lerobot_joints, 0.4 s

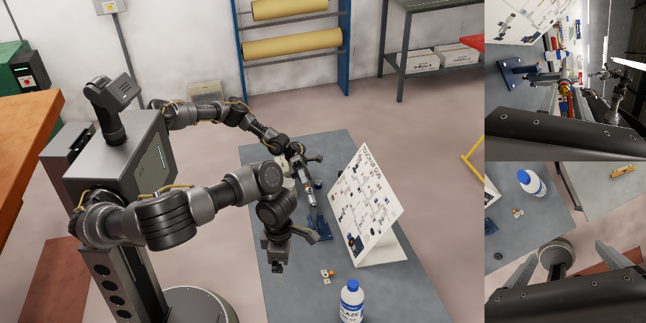R joints 125 27 -121 94 -75 30 152, 553 -258 1075, 0 0 -100, 0 -100 0, 110. L joints 51 53 -86 72 13 58 -44, 578 277 880, 27 -96 0, -33 -9 94, 29. Torso joints 713. Base. Camera 681 -961 1967, -21 77 -61, 98 17 -12
{"right_j1.pos": 125.5, "right_j2.pos": 27.4, "right_j3.pos": -121.1, "right_j4.pos": 93.9, "right_j5.pos": -74.8, "right_j6.pos": 30.1, "right_j7.pos": 151.9, "right_grip.pos": 100, "left_j1.pos": 50.8, "left_j2.pos": 53.4, "left_j3.pos": -86.1, "left_j4.pos": 72.0, "left_j5.pos": 13.4, "left_j6.pos": 57.8, "left_j7.pos": -44.1, "left_grip.pos": 26, "t1.pos": 712.8, "forward.pos": 0.0, "left.pos": 0.0, "turn_left.pos": 0.0}

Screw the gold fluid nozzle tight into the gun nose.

{"right_j1.pos": 125.5, "right_j2.pos": 27.4, "right_j3.pos": -121.1, "right_j4.pos": 94.0, "right_j5.pos": -74.8, "right_j6.pos": 30.1, "right_j7.pos": 152.0, "right_grip.pos": 100, "left_j1.pos": 50.8, "left_j2.pos": 53.4, "left_j3.pos": -86.2, "left_j4.pos": 72.1, "left_j5.pos": 13.4, "left_j6.pos": 57.8, "left_j7.pos": -44.1, "left_grip.pos": 12, "t1.pos": 712.8, "forward.pos": 0.0, "left.pos": 0.0, "turn_left.pos": 0.0}
